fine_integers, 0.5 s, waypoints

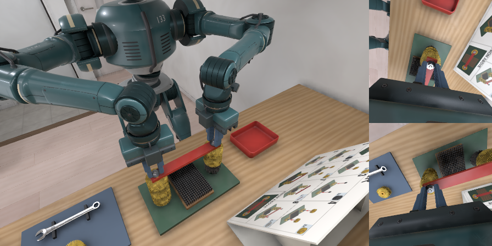R 513 -159 169, 1 0 -100, 7 100 0, 19. L 504 29 171, 0 0 -100, 99 14 0, 19. Base. Camera 804 -205 571, -68 32 -66, 48 88 -6
51257,-15939,16897,1052,31323,-71,1934,50382,2904,17092,-20637,-23650,-19,1935,0,0,0

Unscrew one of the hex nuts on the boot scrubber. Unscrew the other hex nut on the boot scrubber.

51342,-16018,16879,15755,27084,-12,1934,50387,2899,17064,-29349,-11145,-37,1935,-41,-40,-3
